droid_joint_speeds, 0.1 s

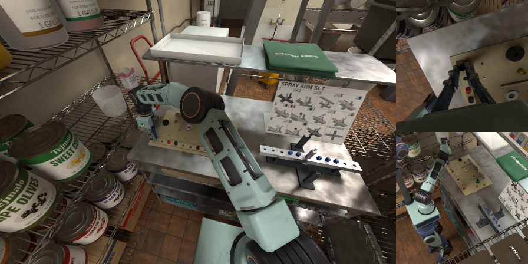R joints -36 67 36 55 -36 67 -24, 448 515 44, 0 0 -100, 100 1 0, 18. Torso joints 424. Base. Camera -4 154 678, 65 16 -75, 24 -97 0

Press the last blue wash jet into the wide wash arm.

[0.00, 0.00, 0.00, 0.00, 0.00, 0.00, 0.00, 1.00, 0.000, 0.000, 0.000, 0.00]
